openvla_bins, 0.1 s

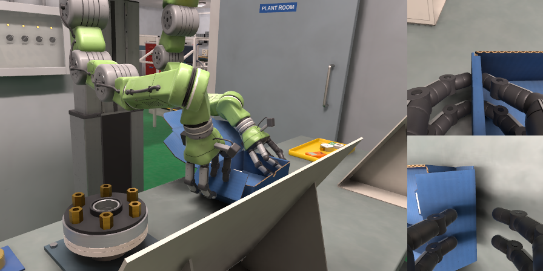R 21 110 746, 19 80 57, -55 57 -61, 39, tips 18 -27 147, 18 27 146, -18 27 147, -18 -30 147. L 223 103 974, 54 79 -27, -62 16 -77, 5, tips 18 11 145, 18 -10 145, -18 -9 145, -18 11 146. Base. Camera 1269, 5 -96 -27

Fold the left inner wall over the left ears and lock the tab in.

134 126 136 129 128 128 80 128 128 128 128 128 128 128 128 128 128 128 128 128 128 128 128 128 128 0 128 128 128 128 128 128 128 128 128 128 128 128 128 128 128
